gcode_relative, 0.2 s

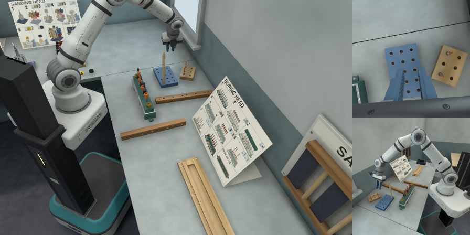R 626 -247 198, 27 21 -94, 61 -79 -1, 22. Base. Camera -569 -759 1019, 64 24 -73, 39 -92 4

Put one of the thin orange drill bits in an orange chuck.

G91 G1 X30.5 Y-25.7 Z-23.2 A-0.3 B0.4 C-0.8 S22.1
